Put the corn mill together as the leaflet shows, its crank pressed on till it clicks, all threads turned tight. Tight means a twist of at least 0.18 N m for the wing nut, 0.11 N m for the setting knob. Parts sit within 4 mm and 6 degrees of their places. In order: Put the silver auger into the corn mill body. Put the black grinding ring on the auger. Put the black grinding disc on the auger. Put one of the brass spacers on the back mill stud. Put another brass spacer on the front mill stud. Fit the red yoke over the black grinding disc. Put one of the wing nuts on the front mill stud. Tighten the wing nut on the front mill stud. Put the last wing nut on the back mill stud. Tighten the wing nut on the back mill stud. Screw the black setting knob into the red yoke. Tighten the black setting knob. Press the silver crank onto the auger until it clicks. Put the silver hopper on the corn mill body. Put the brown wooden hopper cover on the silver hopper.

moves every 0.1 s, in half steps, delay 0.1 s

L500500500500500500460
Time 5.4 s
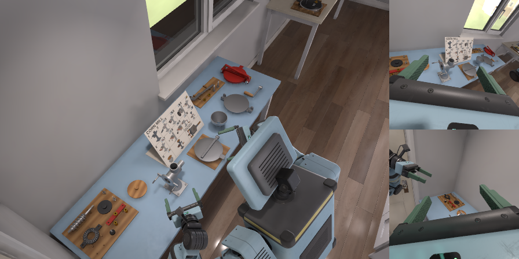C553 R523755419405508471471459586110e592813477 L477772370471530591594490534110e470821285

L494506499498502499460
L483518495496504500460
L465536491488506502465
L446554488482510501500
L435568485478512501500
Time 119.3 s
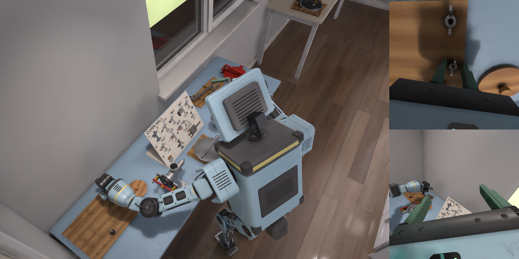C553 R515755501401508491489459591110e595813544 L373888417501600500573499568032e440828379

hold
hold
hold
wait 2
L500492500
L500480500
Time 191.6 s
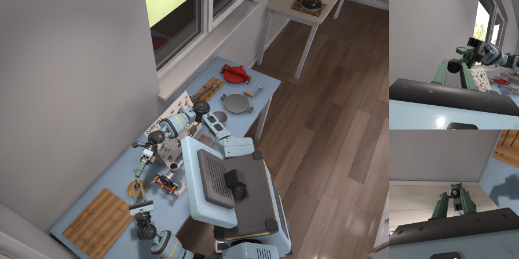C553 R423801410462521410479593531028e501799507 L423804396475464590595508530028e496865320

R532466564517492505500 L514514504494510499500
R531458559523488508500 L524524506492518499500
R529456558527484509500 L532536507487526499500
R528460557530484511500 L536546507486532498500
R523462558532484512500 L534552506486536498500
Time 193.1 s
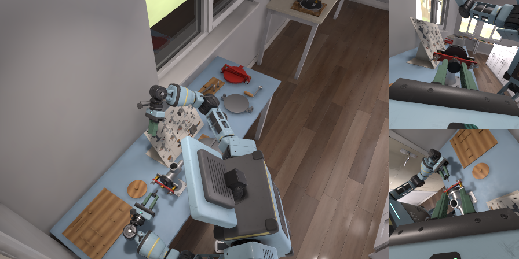C553 R437790463481575437438541567028e511789512 L438845403548496587588501452028e481851319

R492542555519490506500 L505518504496508500500
R493528536514494504500
R497516516 L500500500
R498506504502500501500
hold
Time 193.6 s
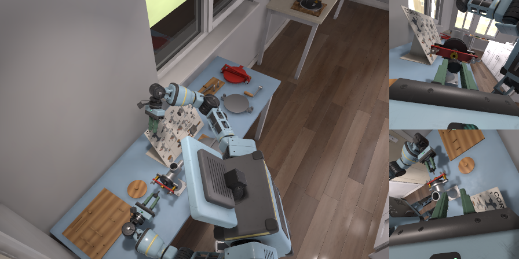C553 R436798473483582445432530567028e512790512 L439849404553499585585499447028e479848322

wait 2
R500500500 L501500503
L504500506500502500500
L505500509
L504500511500502500500
L504500511500502500500
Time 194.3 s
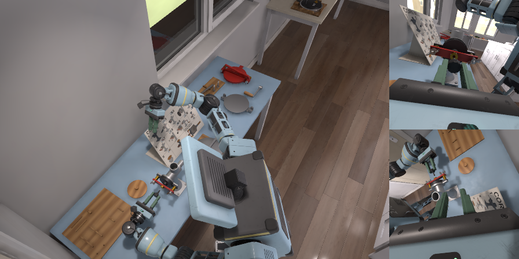C553 R436798473482582445432530567028e512790512 L440849405553499585585499447028e479848323

L504500511500504500500
L505500509
L505500509
L507500509
L507498509
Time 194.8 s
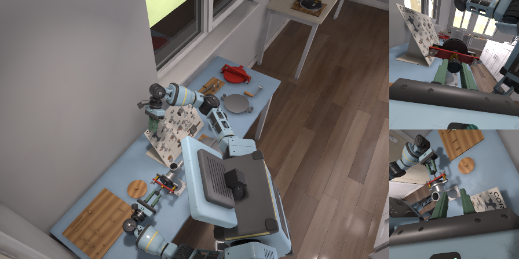C553 R435798473482582445432530567028e512790512 L441849408555499583583499445028e479846325

L507500509
L507500509
L507500509
L507500509
L505500509
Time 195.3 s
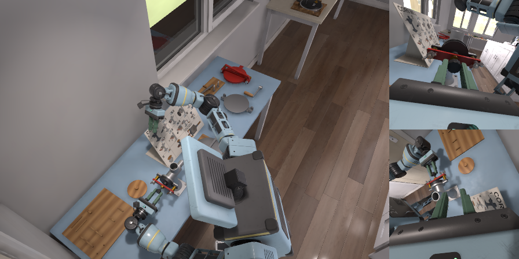C553 R436798473482582445432530567028e512790512 L443849411555499583583499445028e480847326

L505500509
L505500509
L507500509
L505500509
L500500500
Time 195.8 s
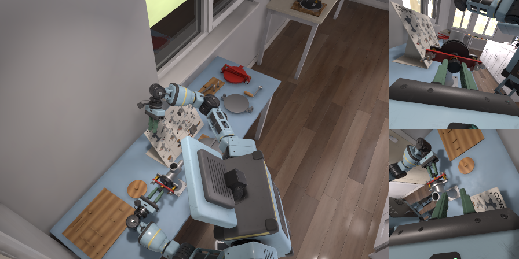C553 R435798473482582445432530567028e512790512 L444849412555498583583499445028e480848327

hold
hold
hold
hold
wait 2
L500500500504500506500
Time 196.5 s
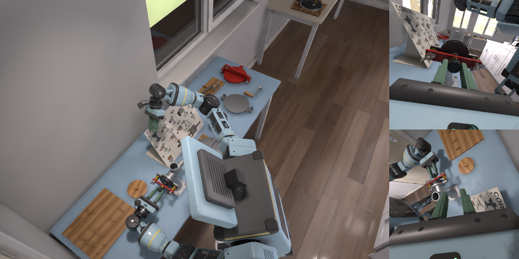C553 R435798473482582445432530567028e512790512 L444849412555498583583499445028e480848327

L502500501525500539500
L501500503547500572500
L501500503558500588500
L501500503561500591500
L501500503561500591500
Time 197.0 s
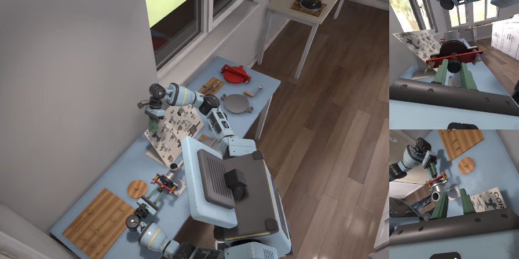C553 R435798473482582445432530567028e512790512 L444849412555499583576540450028e481848328

L501500503557500585500
L501500503537500555500
hold
hold
L499498502500500500500
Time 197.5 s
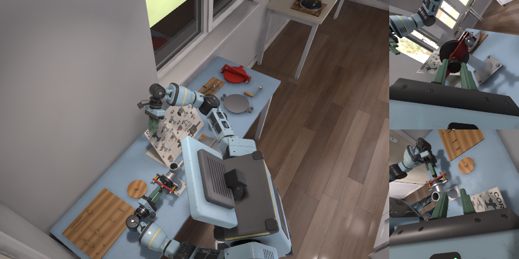C553 R436798473482582445432530567028e512790512 L444849412555498583530594482028e481848329

L499498502500500500510
L501498503500500500504
L502498501499500497500
L509496495494500489500
L515490489490500483500
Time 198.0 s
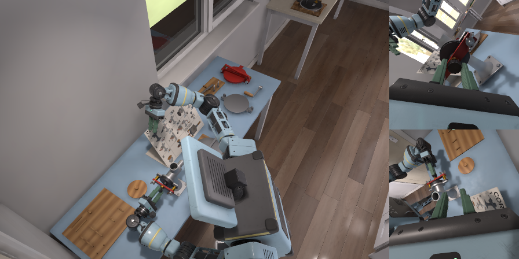C553 R436798473482582445432530567028e512790512 L445849412555499583530593481032e481848329

L511488494487500479500
L497492501487500479500
L479506513486500481500
L467520521486500481500
L477522514487500479500
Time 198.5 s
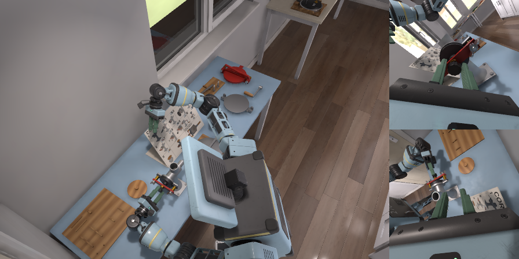C553 R436798473482582445432530567028e512790512 L444848413556499583546583470032e481849328

L497516501489498480500
L518494488487498479500
L529474482487500479500
L518472488486500481500
L497484501486500481500
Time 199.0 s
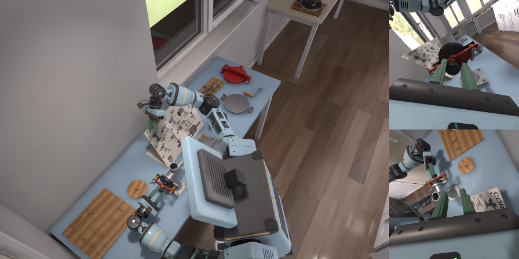C553 R435798473482582445432530567028e512790512 L446847412555498583561569461032e482850327

L479510513487500479500
L476532516487502479500
L487530510488500482500
L504514500488498482500
L517488490487498479500
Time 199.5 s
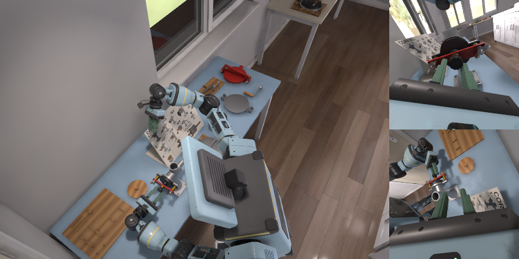C553 R435798473482582445432530567028e512790512 L443851414556498583572552453032e479845330

L519464486487500479500e516528478
L507468494486502481500
L492486503486500481500
L485516509487500479500
L488540508487500479500
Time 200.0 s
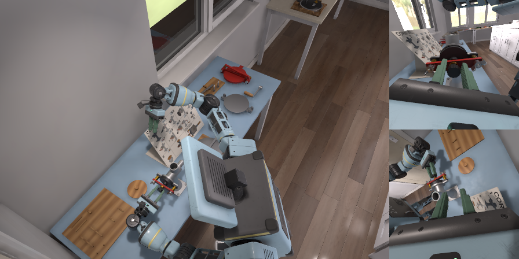C553 R436798473482582445432530567028e512790512 L445846413555499583579531448033e481848327

L497536503486500481500
L509514495486500481500
L512480492486500481500
L507458494489500480500
L497464501489500480500
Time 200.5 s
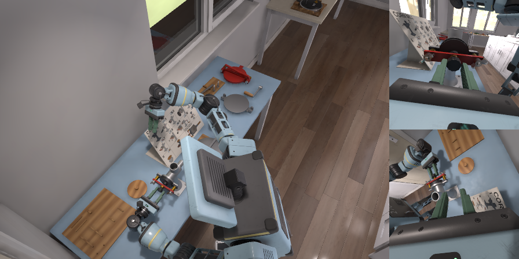C553 R435799473482582445432530567028e512790512 L445849413555499583583509445032e481849327

L489488506487500479500
L491520505486500481500
L500544500486500481500
L507536494486500481500
L512508492487500479500
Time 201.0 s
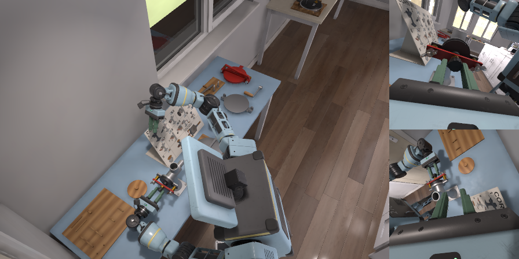C553 R436798473482582445432530567028e512790512 L444850413556498583583489445032e480847328

L505476498487500479500
L494458504486500481500
L488466508488500482500
L488494508489500480500
L499524502489500480500
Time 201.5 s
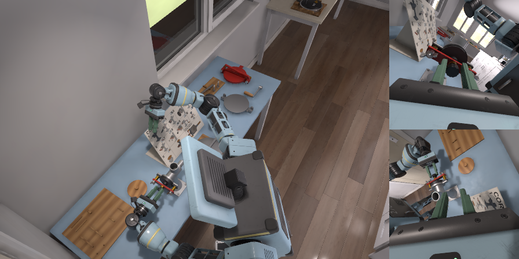C553 R436798473482582445432530567028e512790512 L444846413555498583578465448032e479847327

L511538494486500481500
L517530490484500480500
L515504491486500481500
L497476501488500482500
L480464511487500479500
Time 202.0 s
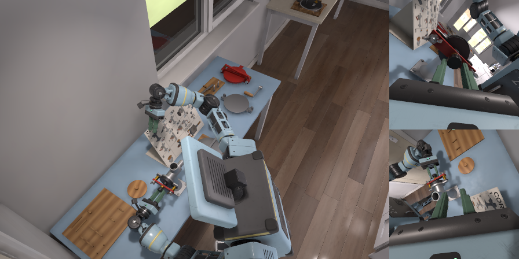C553 R435798473482582445432530567028e512790512 L446851412555499583569445453032e481849325

L477472512487500479500
L488500508488500482500
L508526497488500482500
L523532486487500479500
L524520484485500478500
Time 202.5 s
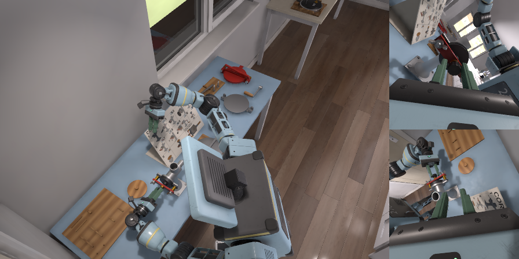C553 R436798473482582445432530567028e512790512 L444848414556498583559430459032e478845327

L515498491486500481500
L491480505486500481500
L472474519486500481500
L472484519488500482500
L488506508489500480500
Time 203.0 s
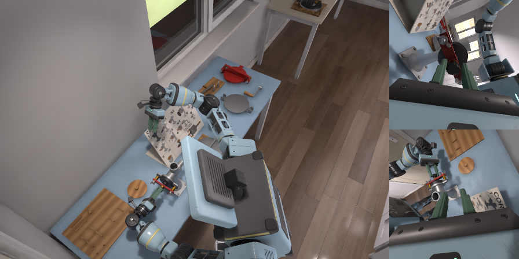C553 R435798473482582445432530567028e512790512 L443847414556499583543415470032e478846326

L515522491487500479500
L533522479487500479500e529550469
L530510480487500479500
L512494492486500481500
L485484509486500481500
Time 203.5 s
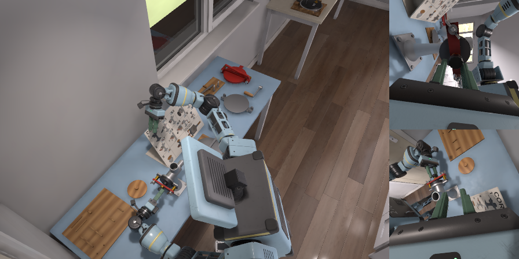C553 R436798473482582445432530567028e512790512 L447850412555498583525405481032e481850324

L466486523486500481500
L470496520486500481500
L491510507487500479500
L518514488487498479500
L536508476487500479500
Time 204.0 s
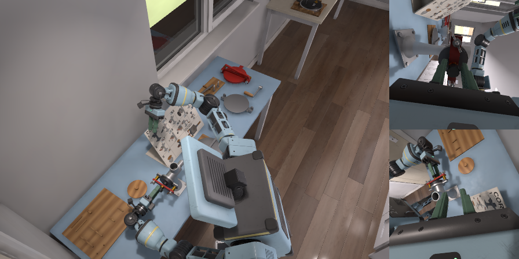C553 R435798473482582445432530567028e512790512 L443849415556498583507400493032e477843329

L530498480486500481500
L509488493486500481500
L480490511487500479500
L464502524487500479500
L472510519488500482500
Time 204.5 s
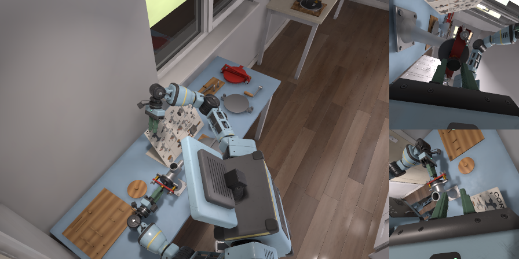C553 R436798473482582445432530567028e512790512 L446848413555499583490401505032e479848323

L494514504488500482500
L521506487487500479500
L536492476487500479500
L528486481486500481500
L506486496486500481500
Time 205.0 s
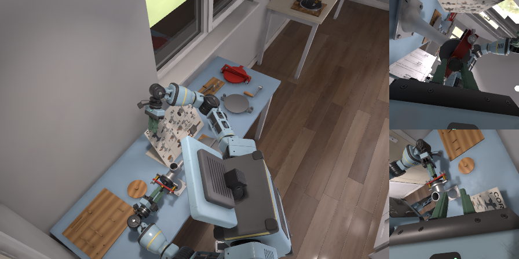C553 R435798473482582445432530567028e512790512 L447848412555498583470406517032e479848323

L479500513487500479500
L467514521487500479500
L484510513486500481500
L506500496488500482500
L514494493494500489500
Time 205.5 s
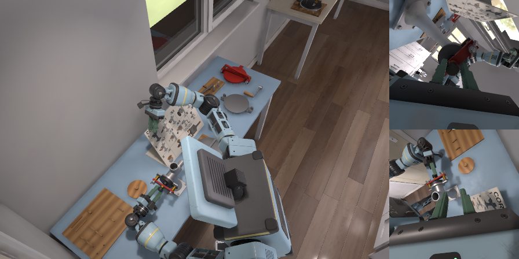C553 R435798473482582445432530567028e512790512 L444849414556499583454416529032e477843326

hold
hold
hold
L491508505
L485514509
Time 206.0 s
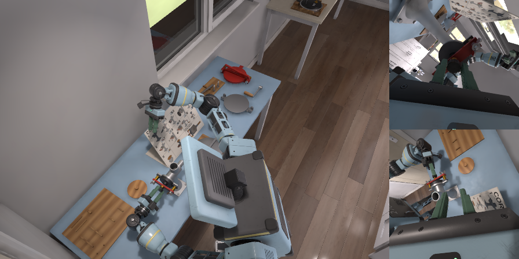C553 R435798473482582445432530567028e512790512 L445849414556498583451418531032e478846324

L491512507
L503508499
L518492488
L530478480
L524478484
